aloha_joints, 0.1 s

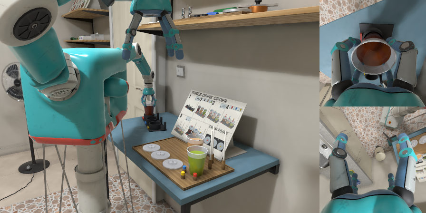R joints 110 92 -64 113 129 -115 -3, 302 -348 527, 0 0 -100, 54 84 0, 126, tips 0 -73 123, 72 0 123, 0 72 123, -72 0 123. L joints 43 102 -120 56 -15 48 -8, 125 819 112, 1 1 -100, 41 91 1, 72, tips 0 46 123, 42 0 123, 0 -39 123, -42 0 123. Torso joints 577. Base. Camera 373 -875 549, -10 96 -25, 99 10 0
[0.757, 1.781, -2.095, 0.975, -0.266, 0.846, -0.136, 0.57, 0.000, 0.046, 0.123, 0.042, 0.000, 0.123, 0.000, -0.039, 0.123, -0.042, 0.000, 0.123, 1.917, 1.609, -1.114, 1.964, 2.248, -2.004, -0.048, 1.00, 0.000, -0.073, 0.123, 0.072, 0.000, 0.123, 0.000, 0.072, 0.123, -0.072, 0.000, 0.123, 0.577, 0.000, 0.000, 0.000]

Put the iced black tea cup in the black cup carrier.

[0.712, 1.742, -2.090, 0.949, -0.212, 0.829, -0.163, 0.46, 0.000, 0.036, 0.123, 0.021, -0.004, 0.118, 0.000, -0.021, 0.118, -0.021, -0.004, 0.118, 1.916, 1.611, -1.115, 1.964, 2.248, -2.004, -0.049, 1.00, 0.000, -0.073, 0.123, 0.072, 0.000, 0.123, 0.000, 0.072, 0.123, -0.072, 0.000, 0.123, 0.577, 0.000, 0.000, 0.000]
